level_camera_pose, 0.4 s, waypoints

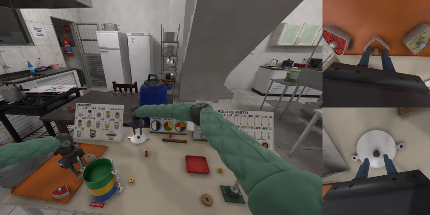R -189 648 794, 0 100 0, 100 0 -9, 42. L -484 659 473, 13 99 -5, 37 0 93, 32. Base. Camera 710, 0 46 89, 100 -1 0
R453662449500600500600500491042 L379665368513599495537500593032 B500500500

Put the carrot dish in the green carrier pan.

L379665368513599495537500593000
